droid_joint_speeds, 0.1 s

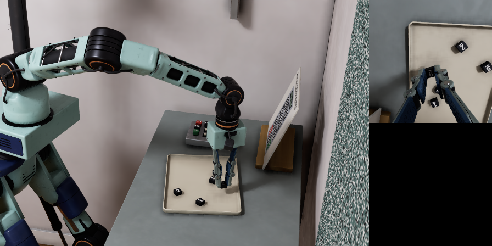R joints 17 62 51 79 -50 62 -90, 608 132 57, 0 1 -100, -74 -67 -1, 18. Torso joints 351. Base. Camera 1106 -1253 1067, -36 79 -49, 90 43 3

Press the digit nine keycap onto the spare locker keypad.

[-0.27, -0.35, -0.10, 0.25, 0.29, -0.04, 1.52, 1.00, 0.006, 0.000, 0.000, 0.00]
